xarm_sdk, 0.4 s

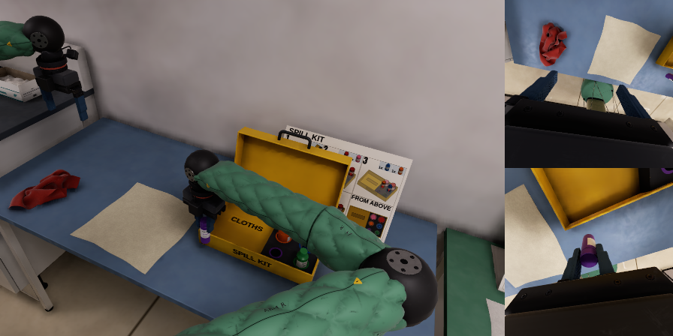R 663 -151 901, 1 0 -100, -16 -99 0, 27. L 678 298 1136, 0 0 -100, 0 -100 0, 110. Base. Camera 84 -507 1634, 74 29 -61, 41 -91 6
right.set_servo_cartesian([662.8, -151.0, 901.4, -179.9, -0.4, -9.3])
right.set_gripper_position(210)
left.set_servo_cartesian([677.8, 297.6, 1136.1, 180.0, 0.1, 0.1])
left.set_gripper_position(850)
base.move(0.0, 0.0, 0.0)

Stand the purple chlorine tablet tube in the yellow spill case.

right.set_servo_cartesian([699.1, -245.8, 918.4, -180.1, 0.2, -5.0])
right.set_gripper_position(148)
left.set_servo_cartesian([678.7, 296.0, 1135.9, 180.0, 0.1, 0.1])
base.move(0.0, 0.1, 0.0)
